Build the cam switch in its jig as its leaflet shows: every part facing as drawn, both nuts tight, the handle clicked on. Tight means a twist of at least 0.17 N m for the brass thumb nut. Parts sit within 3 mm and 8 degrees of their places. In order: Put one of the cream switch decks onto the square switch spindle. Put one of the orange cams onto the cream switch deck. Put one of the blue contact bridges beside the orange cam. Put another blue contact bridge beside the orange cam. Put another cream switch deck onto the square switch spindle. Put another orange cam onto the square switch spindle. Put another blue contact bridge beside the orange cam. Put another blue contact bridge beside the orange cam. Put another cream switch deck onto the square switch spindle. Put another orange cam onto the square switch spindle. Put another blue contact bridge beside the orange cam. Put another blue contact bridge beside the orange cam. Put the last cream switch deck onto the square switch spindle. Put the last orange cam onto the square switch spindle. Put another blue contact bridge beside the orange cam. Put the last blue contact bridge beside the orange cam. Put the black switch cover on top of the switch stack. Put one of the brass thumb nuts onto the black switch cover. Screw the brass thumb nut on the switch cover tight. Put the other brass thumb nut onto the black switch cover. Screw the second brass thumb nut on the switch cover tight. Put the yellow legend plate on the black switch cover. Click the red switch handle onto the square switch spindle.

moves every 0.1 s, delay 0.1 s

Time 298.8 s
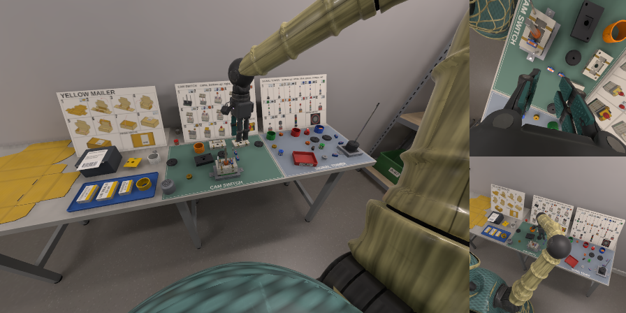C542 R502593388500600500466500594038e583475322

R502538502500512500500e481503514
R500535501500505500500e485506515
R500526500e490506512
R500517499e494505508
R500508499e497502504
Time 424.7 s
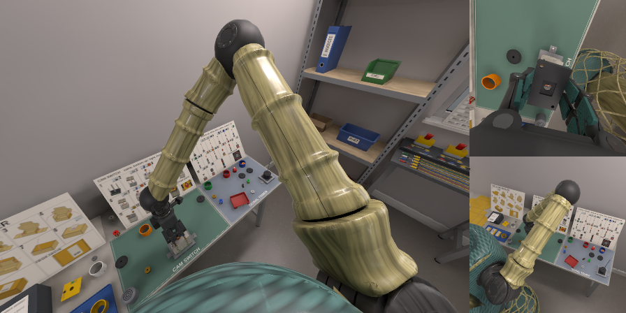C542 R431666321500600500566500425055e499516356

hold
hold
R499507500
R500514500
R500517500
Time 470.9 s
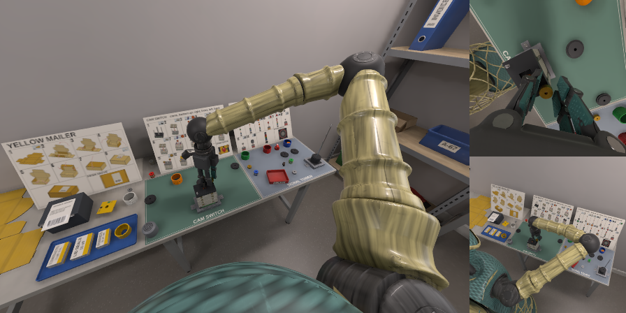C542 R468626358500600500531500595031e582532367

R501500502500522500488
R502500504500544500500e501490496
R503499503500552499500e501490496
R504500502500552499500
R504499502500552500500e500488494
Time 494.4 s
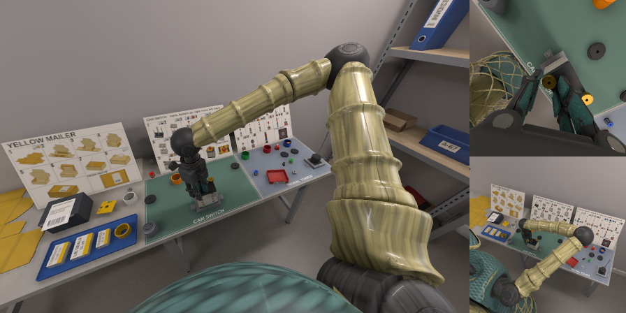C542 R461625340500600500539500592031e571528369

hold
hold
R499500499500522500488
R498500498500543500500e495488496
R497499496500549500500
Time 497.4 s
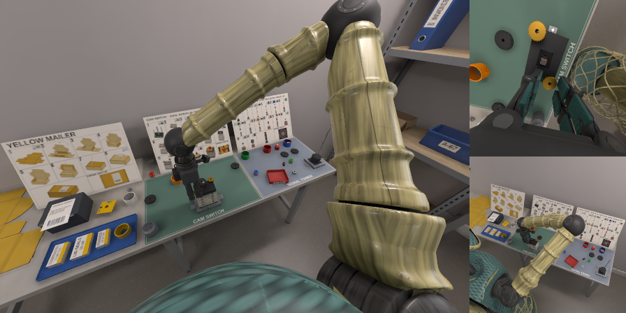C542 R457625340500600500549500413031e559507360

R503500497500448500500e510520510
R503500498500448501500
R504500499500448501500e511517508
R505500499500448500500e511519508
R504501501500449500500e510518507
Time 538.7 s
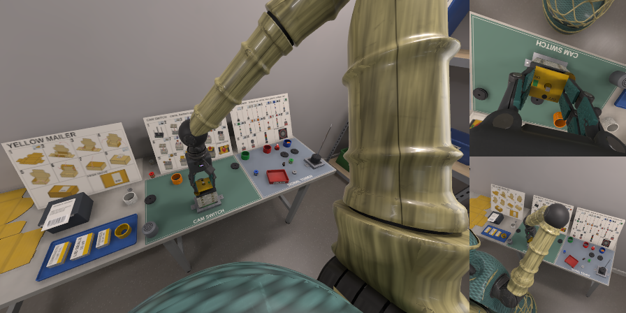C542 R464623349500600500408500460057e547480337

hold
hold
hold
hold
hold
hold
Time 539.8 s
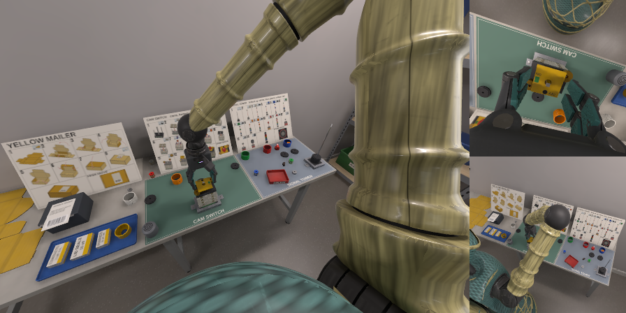C542 R465618349500600500408500461068e550478335

R517482517500503500500e529500497
R526495526500504500500e529505501
R534503534499505500500e532509504
R539506538500506499500e533511505
R541507540500506499500e533512505
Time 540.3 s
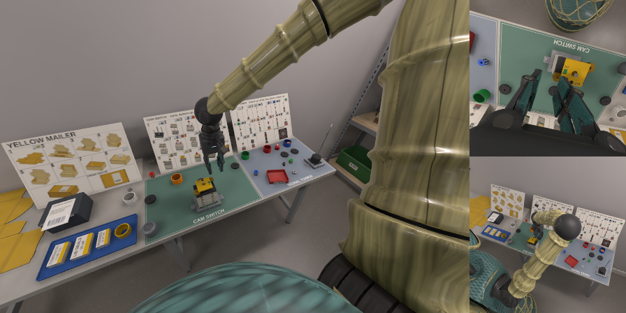C542 R478612362499600499406499467032e567480334

R541507540500506500500e531513504
R541507540501506499500e529513503
R541507540501506499500e527513503
R541507540501506499500e525514503
R541507541501506499500e524514503
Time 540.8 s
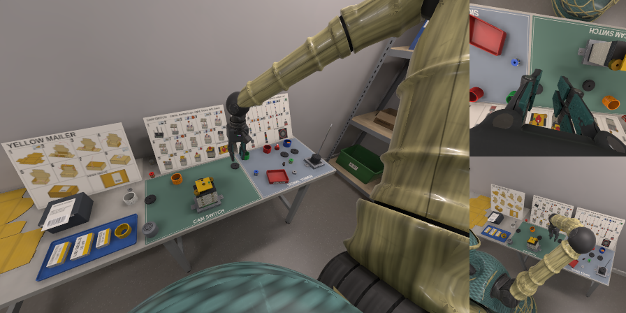C542 R501616384499600499402499478032e585488336

R541508541501506499500e522515503
R541508541501506499500e520515504
R541507540500506499500e518515504
R540507540500506500500e516515504
R540507541501506500500e516516505
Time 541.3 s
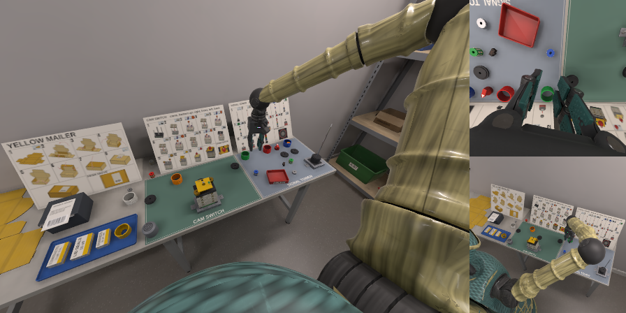C542 R524620407499600499401499489032e598497338

R541507541501506499500e514516506
R541507540501506499500e511517507
R541507540501506499500e509517507
R541506541501506499500e507518509
R539508540501506499500e506519510
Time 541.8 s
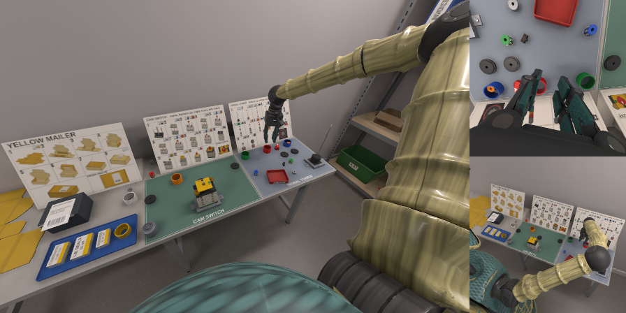C542 R547623429499600499400499501032e606507342

R536515537501506499500e503521513
R532523533501505499500e500522515
R522528522501504499500e498520514
R512530512
R504524505
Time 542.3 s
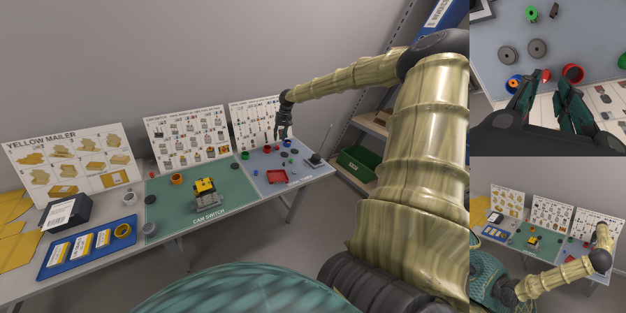C542 R564635445500600499401500510032e608519349

R500516502
R499508500
hold
hold
hold
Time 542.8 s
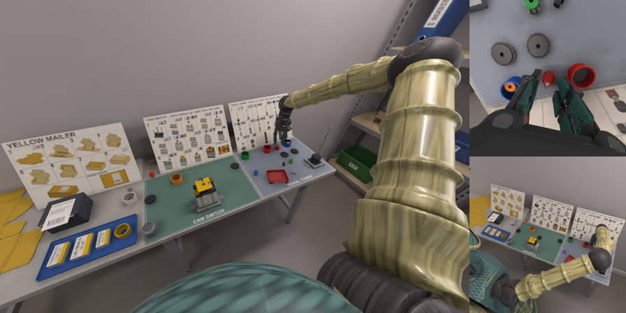C542 R565642446500600500401500510032e607523352

hold
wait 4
R499505498500501500491
R498511497500502500500
R498516498
R499516499
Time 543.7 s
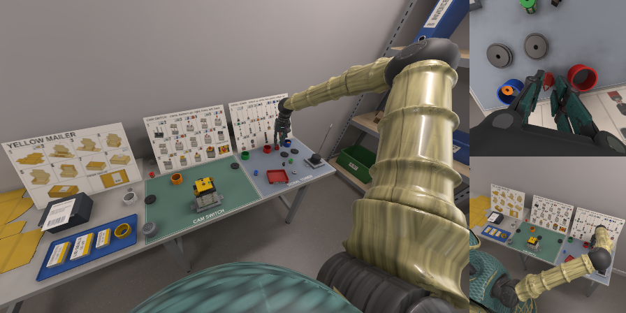C542 R564645446500600500401500512023e606523353

R500514499e502509503
R500510500e503508502
R500505500e501503501
hold
R499500499500500500490
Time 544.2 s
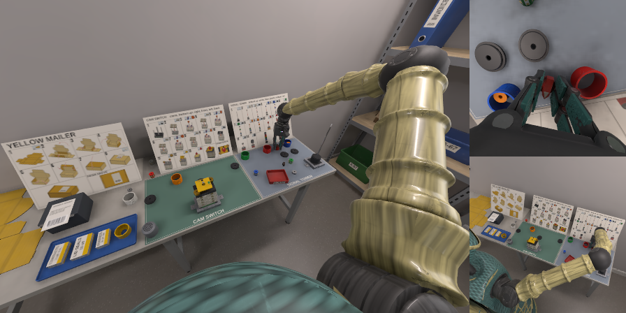C542 R564651446500600500401500512023e606527355

R500500499500500500490
R500500499500500500477
hold
hold
hold
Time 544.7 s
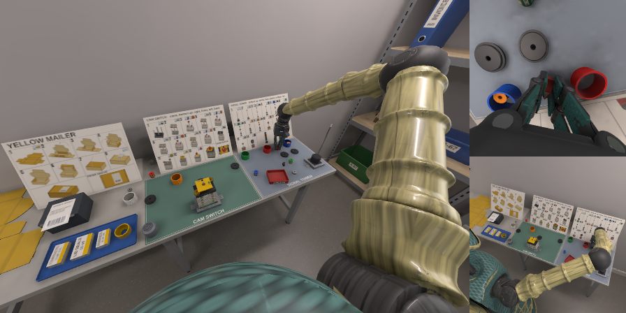C542 R564651446500600500401500512012e606527354

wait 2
R499489500
R499476500
R499460499
R496450497e506478484
R488447490500498500500e505476482
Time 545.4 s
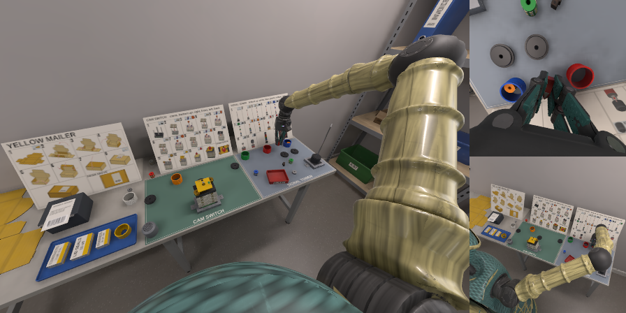C542 R564638445500600500401500512012e607522351

R479452481500497500500e501474482
R467464472499495500500e497474484
R458477464499494500500e494477488
R454488460499494500500e491479490
R454492459499493500500e489481492
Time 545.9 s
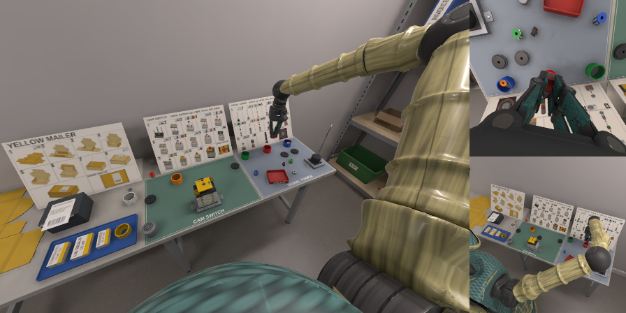C542 R548619431500600501400500504012e607508342

R454494458499493500500e488483493
R454494458500493501500e486483494
R453494458500493501500e484483495
R453493459499493500500e481484497
R454494459499493500500e479485498
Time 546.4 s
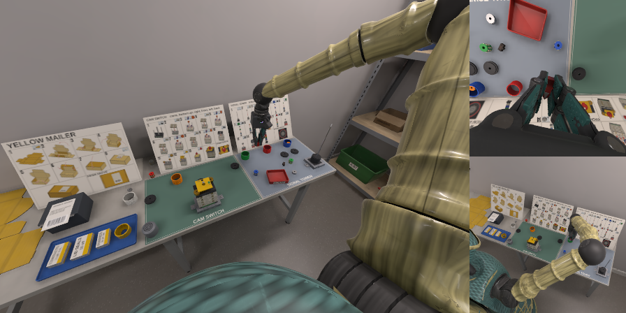C542 R523616409500600501400500491012e599497338

R453494458499493501500e478485498
R453494458499493501500e476485498
R453494458499493501500e473486498
R454494459499493501500e472487498
R454494459500493501500e471487499
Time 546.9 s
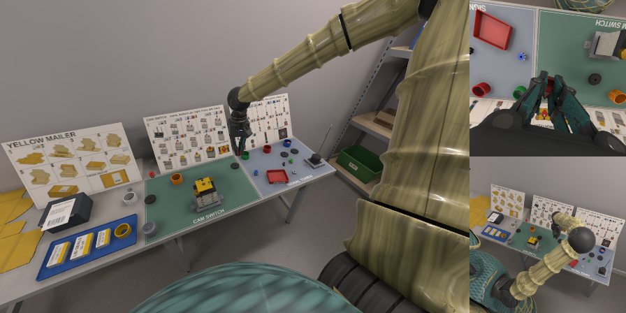C542 R498613386500600500402500478012e585488337

R454494459500493501500e469488499
R454494458499493500500e467489498
R454494459499494500500e466490498
R457495462499494501500e467491498
R464497468499495501500e472494499
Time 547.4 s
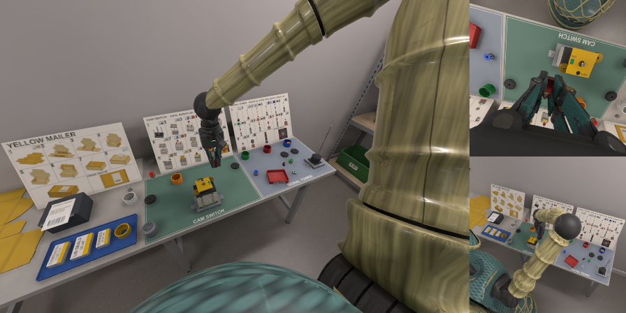C542 R473609364501600501406501466012e566481335

R472500475499496501500e477497500
R482506485500497501500e484500502
R491511492e489503504
R496508497e494503504
Re499501502
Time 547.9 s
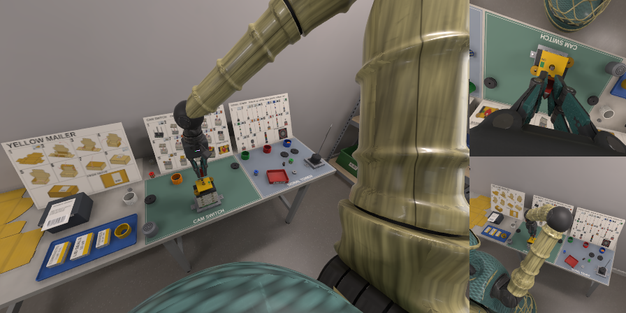C542 R462612355500600500408500461012e554479335

hold
R500500499
hold
hold
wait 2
R502500494
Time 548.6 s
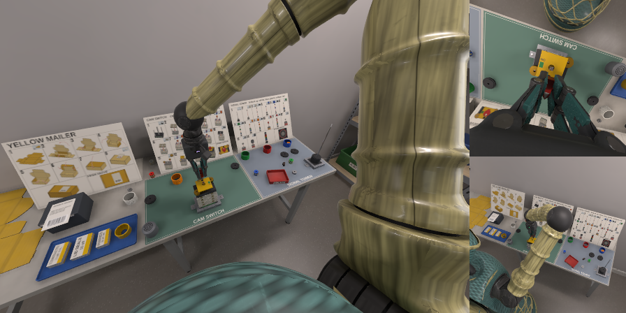C542 R462612355500600500408500461012e553479336

R505500488499499500500
R506500485
R506502486
R504505491
R502506496
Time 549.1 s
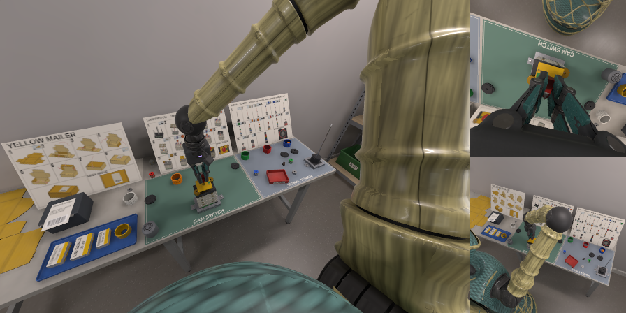C542 R465613349500600500408500460012e554477333

R500504499
hold
hold
hold
R500501500
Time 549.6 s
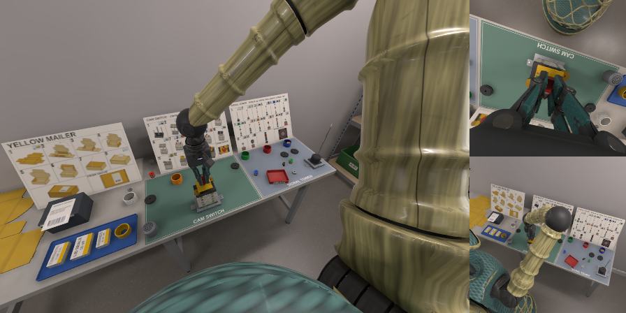C542 R465615348500600500408500460012e553477334

R500502500
R500503499
R500504499
R500504500
R500505500
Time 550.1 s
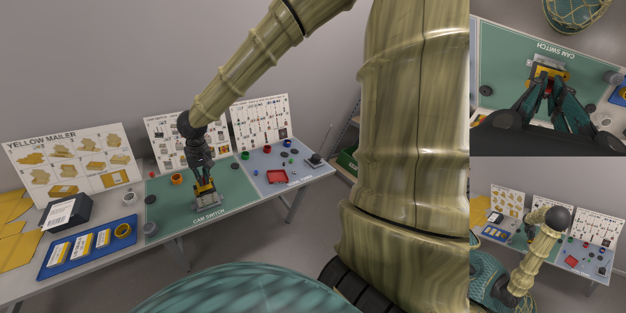C542 R465616348500600500408500460012e553477334

R500505500
R500504499
R500504499
R500504500
R500505500
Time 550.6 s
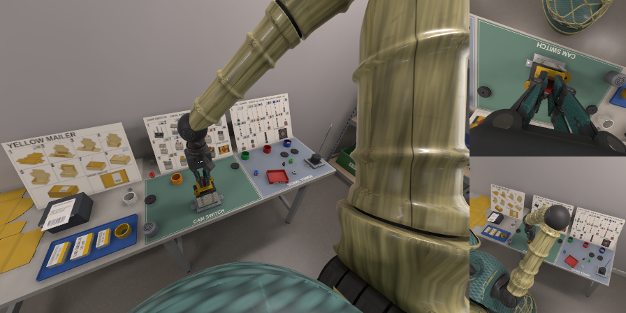C542 R465618348500600500408500460012e551478334

hold
R500500500500500500500
hold
hold
hold
hold
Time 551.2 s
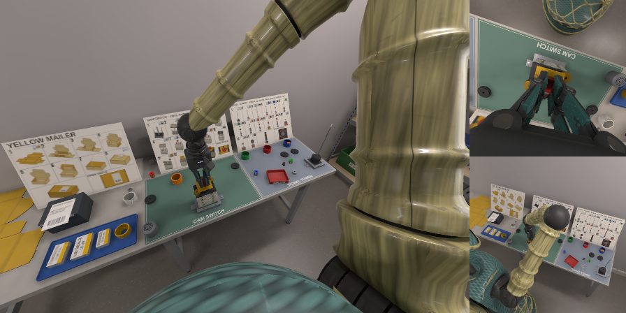C542 R465618348500600500408500460012e550478334

hold
hold
hold
R500499500
R500498500
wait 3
R500499499
R500500499500500500514
R500500500500500500511
hold
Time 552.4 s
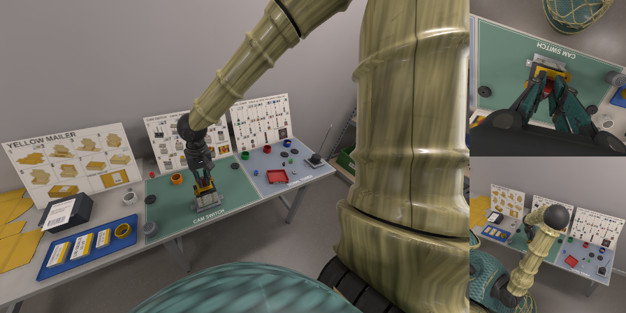C542 R465618348500600500408500460024e550477334

hold
hold
hold
R500492499
R500482499
R501473496
